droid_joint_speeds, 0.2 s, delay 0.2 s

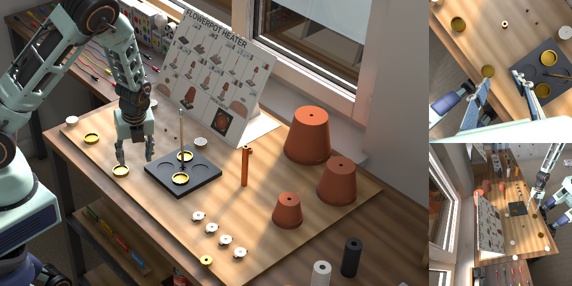R joints 33 37 33 130 -21 14 -49, 422 40 88, 11 23 -97, 89 -45 0, 61. Torso joints 356. Base. Camera -378 -1082 1217, 55 56 -62, 71 -70 0

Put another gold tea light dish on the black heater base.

[-0.27, 0.03, -0.15, 0.05, -0.05, -0.16, 0.11, 0.56, 0.000, 0.000, 0.000, 0.00]
